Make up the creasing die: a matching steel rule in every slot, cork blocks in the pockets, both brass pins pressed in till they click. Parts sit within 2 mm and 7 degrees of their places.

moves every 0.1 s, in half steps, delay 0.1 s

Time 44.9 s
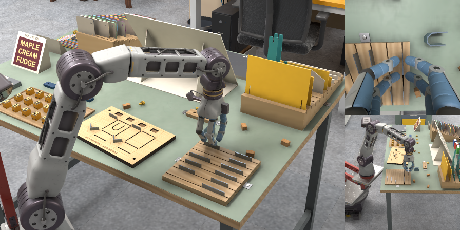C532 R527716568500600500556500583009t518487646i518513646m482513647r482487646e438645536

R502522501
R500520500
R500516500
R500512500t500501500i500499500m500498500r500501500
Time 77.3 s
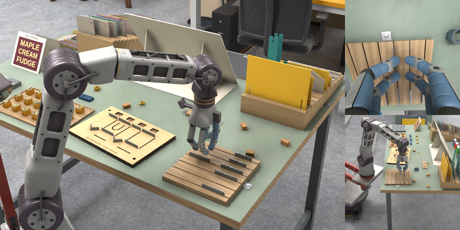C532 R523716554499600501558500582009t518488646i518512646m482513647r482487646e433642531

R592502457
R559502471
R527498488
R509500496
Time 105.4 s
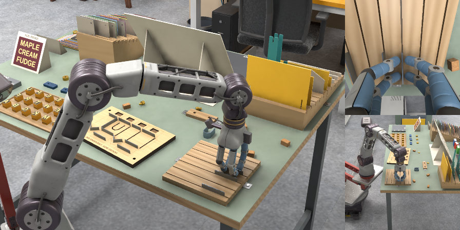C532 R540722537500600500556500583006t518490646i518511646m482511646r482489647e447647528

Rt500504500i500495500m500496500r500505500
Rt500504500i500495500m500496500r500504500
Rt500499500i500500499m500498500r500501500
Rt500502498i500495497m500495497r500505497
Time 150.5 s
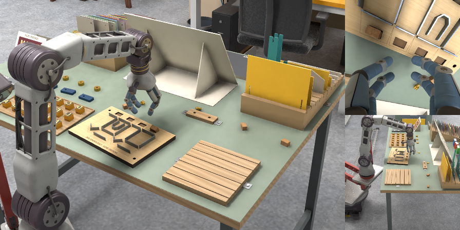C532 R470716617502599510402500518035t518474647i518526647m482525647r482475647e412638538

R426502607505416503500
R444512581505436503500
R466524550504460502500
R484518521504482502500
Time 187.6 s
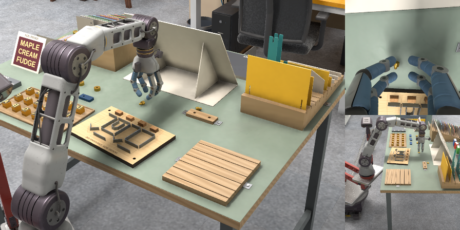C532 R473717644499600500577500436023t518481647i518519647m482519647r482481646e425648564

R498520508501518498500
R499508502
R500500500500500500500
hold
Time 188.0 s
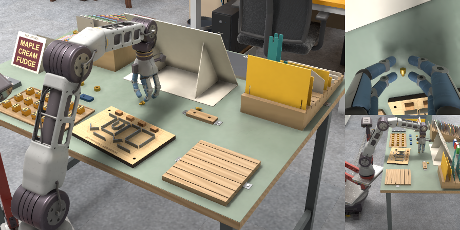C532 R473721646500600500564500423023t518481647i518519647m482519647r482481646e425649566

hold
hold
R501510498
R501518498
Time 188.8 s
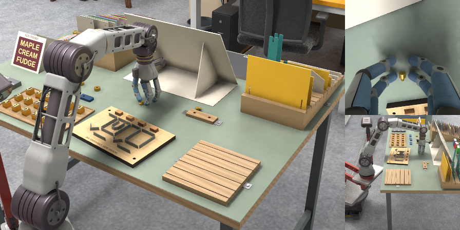C532 R473725646500600500564500423023t518481647i518519647m482519647r482481646e426649566

R500506500t500505500i500495500m500495500r500504500
Rt500505500
Rt500506500i500495500m500495500r500504500
Rt500506500i500495500m500495500r500504500
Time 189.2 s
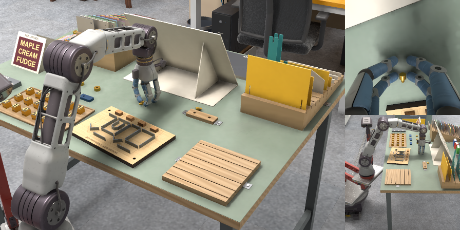C532 R473726646500600500564500423014t518485647i518515647m482515647r482484646e426649566

Rt500505500i500495500m500495500r500504500
Rt500506500i500495500m500499500r500500501
Rt500505500i500495500
Rt500505500i500495500r500500499
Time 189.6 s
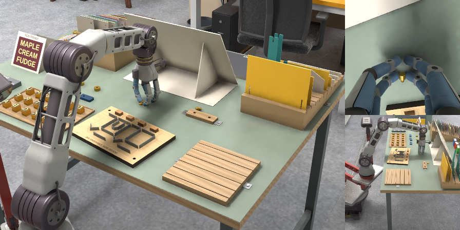C532 R473726646500600500564500423004t518491647i518510647m482513647r482485647e426649566

Rt500501499i500498499m500497499r500503499
Rt500504498i500494497m500491497r500508497
Rt500505497i500492496m500489496r500511497
R500500500
R500494500
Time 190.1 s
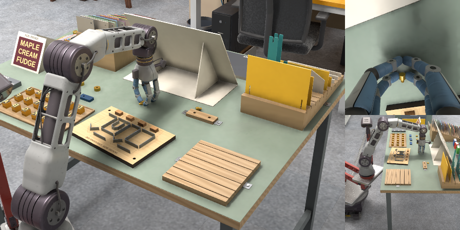C532 R473726646500600500564500423000t518494646i518507646m482512647r482486647e426649566

R500486500
R500476500r500509496
R500472500
R500480500
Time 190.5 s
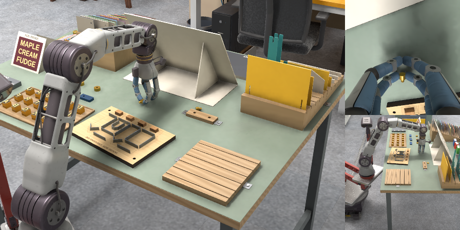C532 R473723646500600500564500423000t518495646i518507646m482512647r482486647e425649566

Rt500502499i500497499m500494498r500505498
hold
hold
R509478496501492507500t500502499r500506498
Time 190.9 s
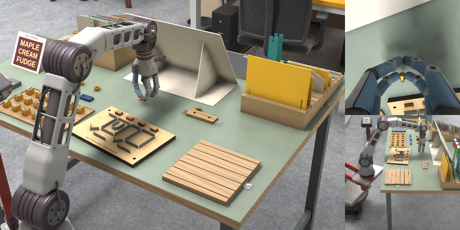C532 R473721646500600500564500423000t518494646i518507646m482513647r482486647e425649565

R519460490503482515500
R538470480507466529500
R554492472516450541500t500502499
R564502466531442544500
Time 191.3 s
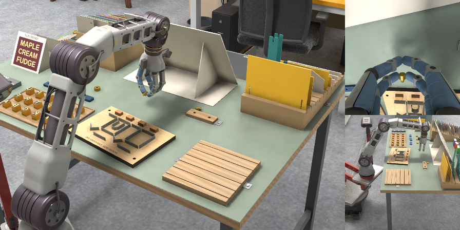C532 R478715643485599503576514436000t518494646i518507646m482513647r482486647e430650566

R564502466542440541500
R565502465553442536500
R563504464562446532500
R561502463574450522500
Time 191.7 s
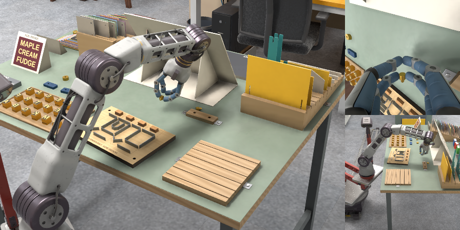C532 R491715637453586520585550484000t518494646i518507646m482513647r482486647e447657564

R563506464581456514500
R561504463588464505500
R559506464593470496500
R557504463595478484500
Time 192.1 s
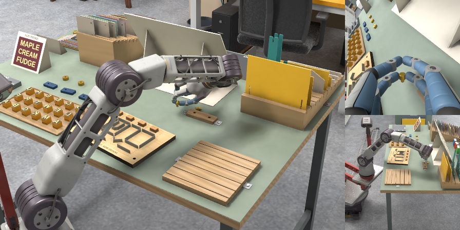C532 R502715631437564544578552535000t518494646i518507646m482513647r482486647e461662557

R555508466592486477500
R540506476571494479500
R524508486544498485500
R510504494520500493500
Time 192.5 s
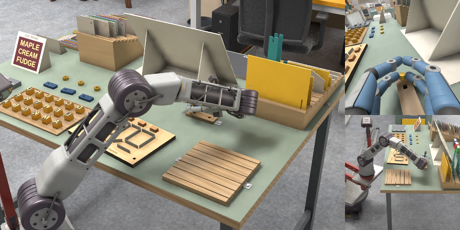C532 R514716624437534570576505565000t518494646i518507646m482513647r482486647e469666549

R504504497505500498500
hold
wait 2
R500502500
R502504496
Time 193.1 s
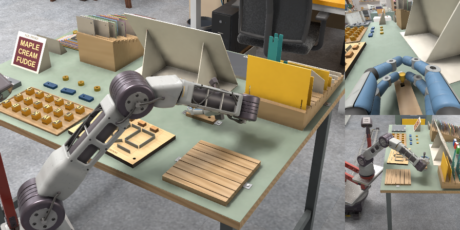C532 R515716624438531572576501565000t518494646i518507646m482513647r482486647e470667548

R506506494
R505508496
R501512498
R498510499
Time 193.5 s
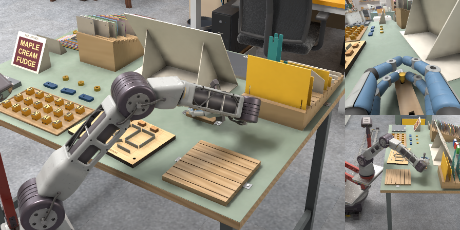C532 R516718623438531572576501565000t518494646i518507646m482513647r482486647e471667548

R502506496
R505502496
R506500494
R505500496
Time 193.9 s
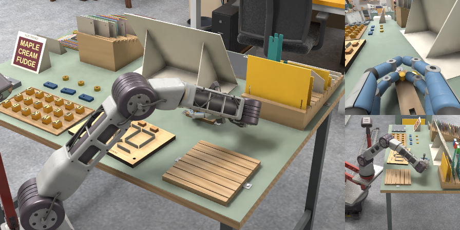C532 R516719622438531572576501565000t518494646i518507646m482513647r482486647e471668548

hold
hold
hold
Ri500497498m500495498r500505498
Rt500497500i500502500m500499499r500502499
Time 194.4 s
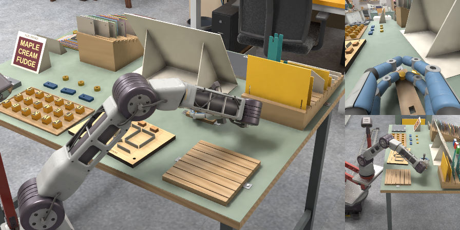C532 R517719622438531572576501565000t518494646i518507646m482512647r482486647e472668548

Rt500490500i500509500m500504499r500497499
Rt500487501i500512501m500507500r500495500
Rm500507500r500494500
Rt500495500m500505500r500496500
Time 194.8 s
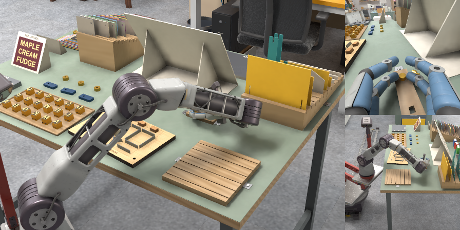C532 R517719622438531572576501565016t518484647i518515646m482517646r482483646e472668548

Rm500502500r500498500
hold
R500498500
R500494500
R500488500
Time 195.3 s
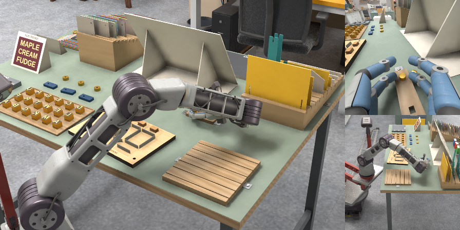C532 R517719622438531572576501565022t518481646i518519647m482520647r482480646e472668548

R500484500
R500484500496498498500
R501490498487496495500
R503496499472492489500
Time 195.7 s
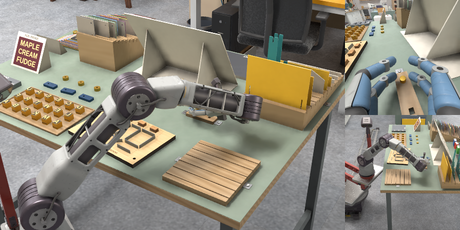C532 R517716622437533571575501566022t518481646i518519647m482520647r482480646e471667547

R503500499450488479500
R502500501435488469500
R502500501431490460500
R501502498433492452500
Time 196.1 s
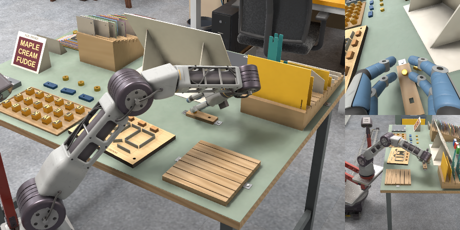C532 R517717621442567547571514568022t518481646i518519647m482520647r482480646e469667552

R500504500438494443500
R498504499445496438500
R498504499453498436500
R496504498462498440500
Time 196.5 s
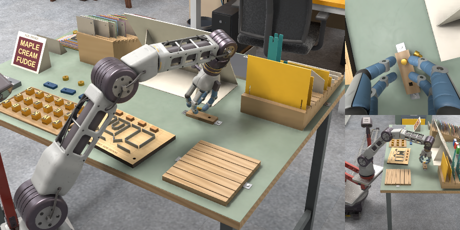C532 R518718619476597509576512564022t518481646i518519647m482520647r482480646e457661560

R496504498475498454500
R498504499488500473500
R500502500495500488500
hold
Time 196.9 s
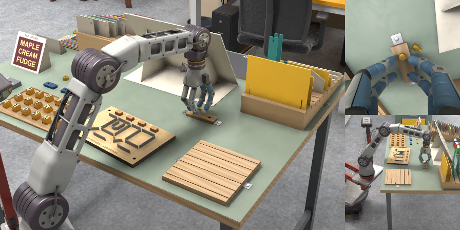C532 R519719619505600494578500563023t518481646i518519647m482520647r482480646e445654561

hold
R498502499
hold
R500504500
R500516500
R498522499
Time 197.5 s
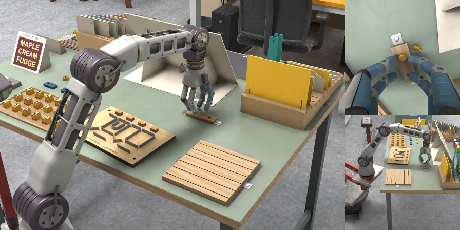C532 R519719619505600493577500563023t518481646i518519647m482520647r482480646e444654561

R500518500
R499510502t500502500i500496499m500497500r500502500
Rt500504500i500494499m500495500r500504500
Rt500504500i500499500
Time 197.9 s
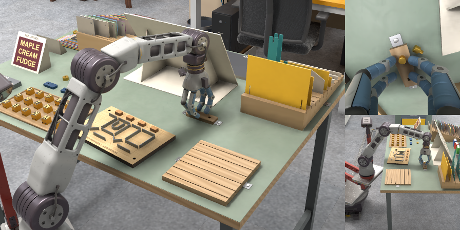C532 R519723619505600493577500563022t518481646i518519647m482520647r482480646e444654561

Rt500504500i500501500m500495500r500504500
Rt500504500m500495500r500504500
Rt500504500m500495500r500504500
Rt500504500m500495500r500504500
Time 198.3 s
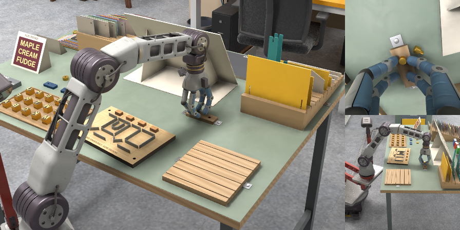C532 R518723619505600493577500563015t518485646i518517646m482514647r482485646e444654561

Rt500505500m500495500r500504500
Rt500499500m500495500r500504500
Rt500499500m500495500r500504501
Rm500496500r500504501
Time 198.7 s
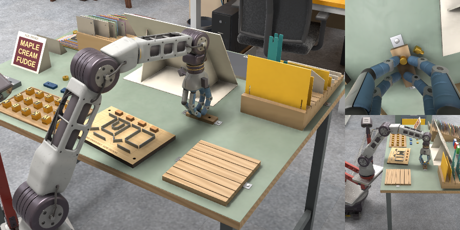C532 R518723619505600493577500564014t518488647i518518646m482508647r482489646e444654561

Ri500501501r500505500
Rt500502499i500498500m500497498r500504498
Rt500506498i500492498m500490495r500509495
Rt500511496i500486495m500484492r500514492
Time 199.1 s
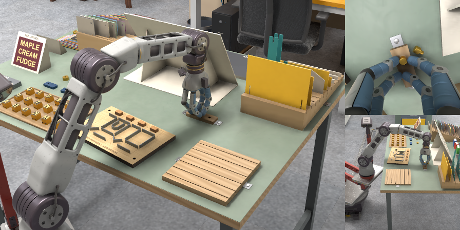C532 R518723619505600494577500564015t518487646i518517646m482506647r482493647e444654561

Rt500511495i500485494m500484491r500515491
R503500499m500484492r500516493
R503494499t500511496r500515493
R500484500t500509497i500488496m500486494r500514494
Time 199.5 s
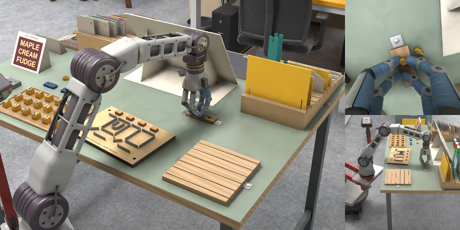C532 R519723619505600493577501564010t518489646i518515645m482504646r482493646e444654561

R500474500t500510496i500487495m500484492r500516492
R500474500t500509496i500489496m500486493r500514493
Rt500505498i500493498m500491496r500509496
Rt500504498i500495498m500493497r500507497
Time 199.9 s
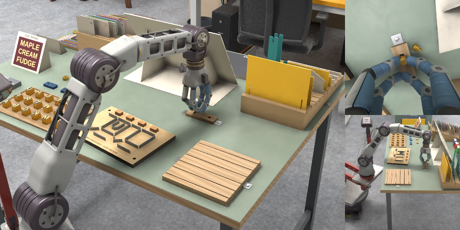C532 R519719619505600493577500563010t518490646i518515646m482504646r482493646e444654561

hold
Ri500495498
R495494502501496498500i500493497m500492496r500508496
R479482505501490498500t500505498i500493498m500491496r500509496
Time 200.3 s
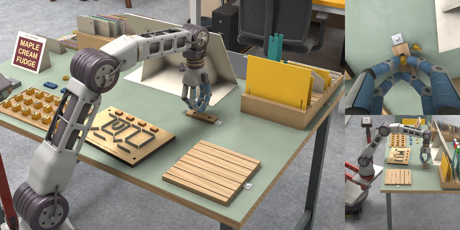C532 R518718619505600493577500564011t518489646i518516646m482504646r482493646e444654561

R453476506500478500500
R418486512502458501500
R391494516504444500500
R377498517504438500500t500506498i500492497m500490496r500510496
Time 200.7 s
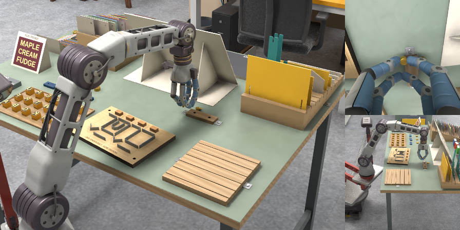C532 R506715621507600496560499580011t518489646i518516646m482504646r482493646e437649558

R374500518503438499500t500507497i500490496m500488494r500512494
R374500518503436499500t500508496i500488495m500486493r500514493
R375498516503436499500t500510496i500486495m500485492r500516493
R375498516503438499500t500511495i500484494m500483491r500518491
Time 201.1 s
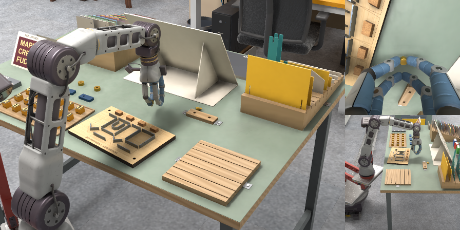C532 R479715624509600502518496598010t518490646i518515645m482504646r482493646e420642549

R376500519503438499500t500512495i500482493m500481490r500519491
R379500518503438499500
R394502515503446499500
R426510510503464499500r500519490
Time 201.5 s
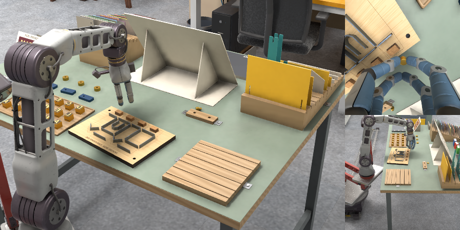C532 R452715628509599508472495596009t518490646i518515645m482504646r482493646e408638540

R458516507502478501500t500511495i500485494m500483491r500517491
R482512504t500510496i500487495m500485493r500516493
Rt500505498i500493498m500491496r500510496
Ri500494498r500509496
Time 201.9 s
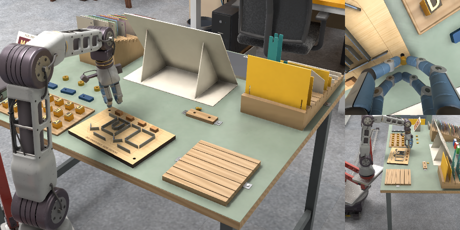C532 R444717629508599510459494591009t518490646i518515646m482504646r482493646e405638537

Rm500491496
hold
hold
R501506498t500506497i500490497m500489495r500511495
R499512497t500509496i500487495m500486493r500514493
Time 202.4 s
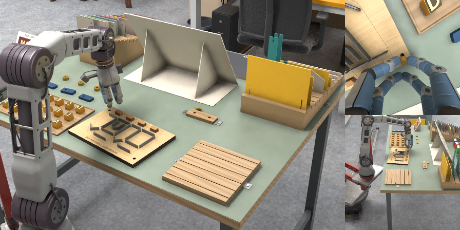C532 R444717629508599510459494591010t518490646i518516646m482504646r482493646e406638537

R499512497r500515493
R500510500i500486495m500485492
R502510501t500509496
R500510500
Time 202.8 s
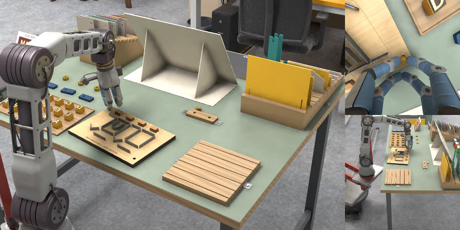C532 R444720629508599510459494591010t518490646i518515646m482504646r482493646e406638537

R500512500i500487495
R500516500t500512495i500484493m500482490r500518491
Rt500513494i500480492m500479489r500521489
R500510500498500499500t500515493i500478490m500476486r500524487
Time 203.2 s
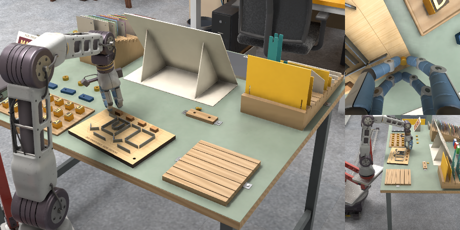C532 R444721629507599510459494591009t518490646i518515645m482504646r482493646e406638538

Rt500518491i500475488m500473483r500527484
Rt500519490i500472486m500471481r500530482
R500506500t500516492i500478490m500476486r500524486
R500502500t500505498i500492497m500491496r500508496
R500498500t500499500i500500501m500501500r500499500
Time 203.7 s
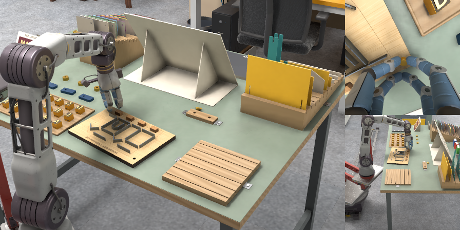C532 R444722629507599510459494591008t518491645i518514645m482504646r482494646e406638538

R500498500i500501500
R500498500t500499500m500501500r500499500
R500496500i500501500
R502492501499500502500t500497500i500502500m500502500r500498500
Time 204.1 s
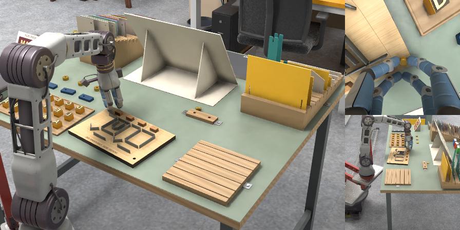C532 R444721629508599509459495591012t518488646i518516646m482506647r482491647e406638538

R502484505491500509500t500493500i500507500m500507500r500493500
R504480509481500515500t500493500m500511500r500492500
R503488506484500512500t500496501i500505501m500510500r500493500
R503496504i500501501m500507500
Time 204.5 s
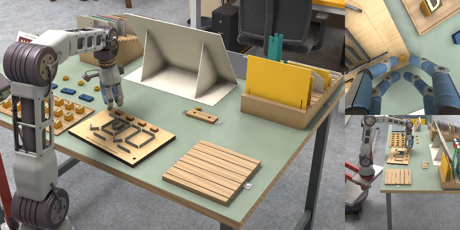C532 R444719630504600505459497591020t518484646i518520646m482509646r482488647e408639542

Rt500501500r500498500
Rt500502500m500498500r500502500
Rt500505500i500496500m500495500r500505500
R500502500t500505500i500495500
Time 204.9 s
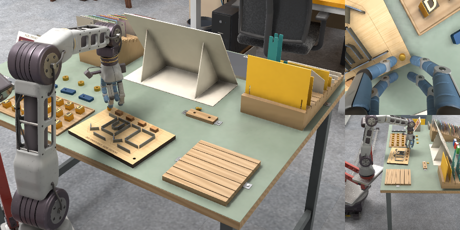C532 R445718630500600500459500591024t518483647i518522647m482516647r482483647e409639545

Rt500505500i500495500m500495500r500505500
Rt500505500i500495500m500495500r500505500
Rt500505500i500495500m500495500r500505500
Rt500505500i500495500m500495500r500505500
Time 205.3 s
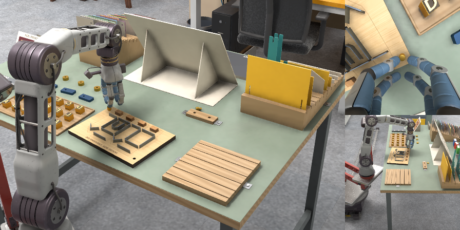C532 R445718630500600500459500591012t518489647i518517647m482510647r482489647e409639545

Rt500505500i500495500m500495500r500505500
Rt500505500i500495500m500496500r500505500
Ri500495500
Ri500495500r500503499
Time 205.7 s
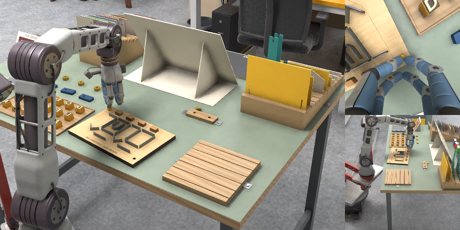C532 R445718630500600500459500591000t518495647i518511647m482507647r482493648e409639544

Ri500495500m500497499
Rr500503499
Rt500504498i500494497m500492497r500508497
Rt500504498i500496497m500493497r500507497
Rr500506497
Ri500496498m500493497r500507497
Ri500494498
R498502499i500495498
R498506499
